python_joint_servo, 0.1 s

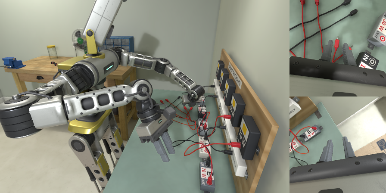R joints 123 77 -117 117 74 -78 62, 453 -380 1083, 44 -17 -88, -36 -93 0, 27. L joints 76 21 -99 58 -115 109 150, 498 287 897, -25 62 -74, 93 37 0, 27. Torso joints 464. Base. Camera 491 -785 1474, -22 87 -44, 97 24 -3
right.servo_j([2.151, 1.348, -2.040, 2.048, 1.299, -1.360, 1.075])
right.gripper.move(0.027)
left.servo_j([1.323, 0.371, -1.723, 1.014, -2.002, 1.894, 2.625])
left.gripper.move(0.027)
torso.move(0.464)
base.move(0.000, 0.000, 0.000)

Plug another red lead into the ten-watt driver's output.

left.servo_j([1.286, 0.381, -1.734, 0.998, -2.018, 1.847, 2.626])
